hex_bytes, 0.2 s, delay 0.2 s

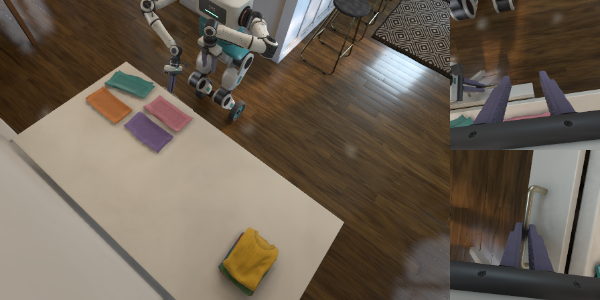R -237 1413 1176, -16 79 -59, -51 -58 -63, 12. L 8 1127 1125, 0 100 0, 77 0 -64, 53. Base. Camera 2128, 8 88 47, 100 -9 0

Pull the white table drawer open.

8087C67D8800800800FFF800800800800800800965800800800
